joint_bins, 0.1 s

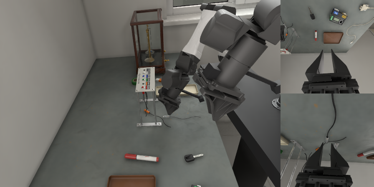R joints 34 25 113 19 111 40, 417 -103 821, 51 -9 -86, 18 98 1, 25. L joints 15 -4 84 71 97 13, 368 230 1090, 50 0 -87, 0 100 -1, 25. Camera 554 592 1445, -1 -81 -58, -99 9 -11

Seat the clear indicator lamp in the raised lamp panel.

128 128 128 128 128 128 84 128 128 128 128 128 128 85
